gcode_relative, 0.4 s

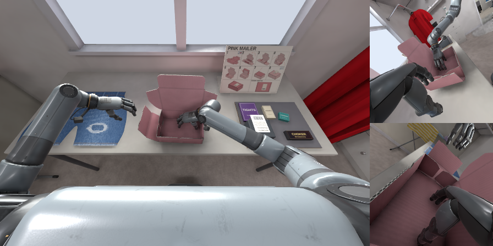R 493 -18 17, 4 0 -100, 21 98 1, 88, tips 17 -5 124, 28 99 125, 6 100 124, -17 99 121. L 473 293 161, 7 -22 -97, -32 92 -23, 60, tips 17 -8 124, 27 -84 125, 6 -85 124, -16 -85 121. Base. Camera 115 0 668, 53 0 -85, 0 -100 0

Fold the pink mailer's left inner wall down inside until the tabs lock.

T1 G91 G1 X0.0 Y0.0 Z0.0 A0.0 B0.0 C0.0 S73.1
T2 G91 G1 X-1.0 Y-3.0 Z-39.6 A-3.5 B-0.8 C2.7 S48.1
T2 M100 (thumb) 0.1 -4.7 0.0
T2 M100 (index) -0.4 5.2 0.0
T2 M100 (middle) 0.0 5.3 0.1
T2 M100 (ring) 0.5 5.2 0.0
